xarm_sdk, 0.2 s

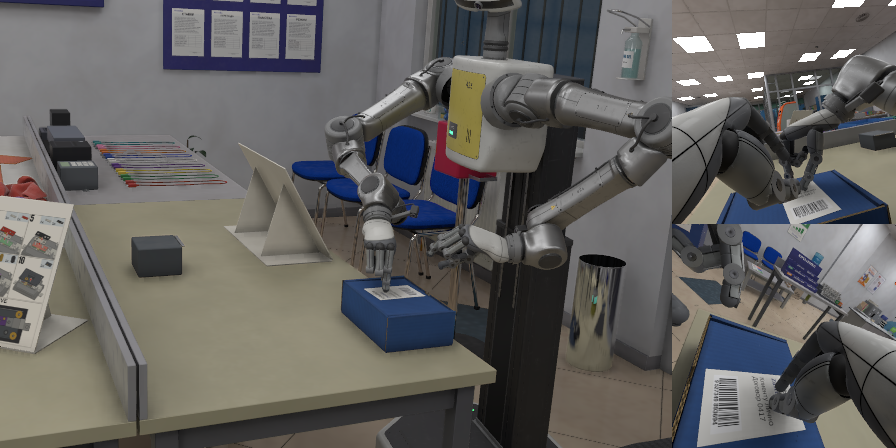R 442 391 96, 0 25 -97, 31 92 24, 0, tips 17 39 135, 17 60 136, 7 47 80, -10 44 71. L 330 406 160, 66 -45 -60, -72 -17 -67, 14, tips 15 -29 134, 16 -72 135, 7 -47 80, -11 -44 71. Base. Camera 1008 2019 667, -26 -93 -25, -97 25 5
right.set_servo_cartesian([441.9, 391.5, 95.9, 166.1, -4.3, 162.4])
right.set_gripper_position(0)
right.move_thumb(16.6, 39.0, 135.0)
right.move_index(17.3, 60.4, 135.8)
right.move_middle(7.1, 47.2, 80.2)
right.move_ring(-10.4, 43.5, 71.2)
left.set_servo_cartesian([329.6, 406.4, 159.6, -131.8, -25.7, -102.7])
left.set_gripper_position(113)
left.move_thumb(15.0, -29.2, 134.4)
left.move_index(16.4, -71.6, 135.4)
left.move_middle(7.2, -47.0, 79.9)
left.move_ring(-10.6, -43.6, 71.1)
base.move(0.0, 0.0, 0.0)

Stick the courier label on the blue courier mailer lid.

right.set_servo_cartesian([465.5, 394.7, 87.7, 166.3, -4.3, 162.1])
right.set_gripper_position(105)
right.move_thumb(14.1, 24.9, 137.5)
right.move_index(17.2, 60.6, 135.5)
right.move_ring(-10.6, 43.5, 71.5)
left.set_servo_cartesian([329.8, 407.1, 159.0, -131.9, -25.9, -102.7])
left.set_gripper_position(118)
left.move_thumb(15.4, -29.2, 134.5)
left.move_index(16.6, -71.5, 135.2)
left.move_middle(7.1, -47.0, 80.0)
left.move_ring(-10.6, -43.5, 71.0)
base.move(-0.2, 0.0, 0.0)
